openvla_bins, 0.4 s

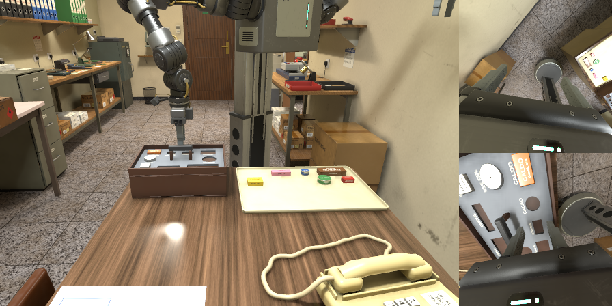R -170 -47 1042, -1 93 38, -5 -38 93, 46. L 818 -538 1136, 0 93 37, -80 22 -56, 110. Base. Camera 489, 0 -93 -37

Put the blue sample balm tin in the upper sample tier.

206 129 131 128 128 128 107 128 128 128 128 128 128 255 128 128 128
